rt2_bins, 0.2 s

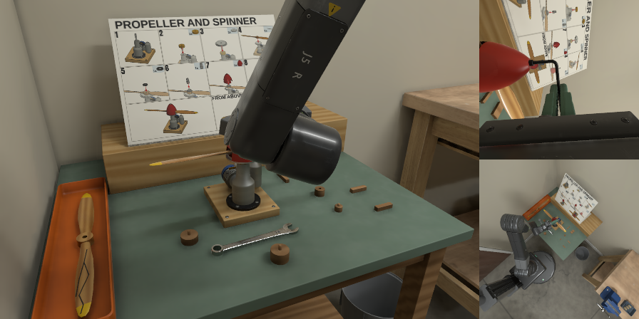R 574 145 226, 97 -24 0, 0 0 100, 4. Base. Camera 17 411 396, 85 -32 -42, -35 -94 -1

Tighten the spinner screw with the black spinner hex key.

0 125 128 128 128 128 114 255 128 128 128
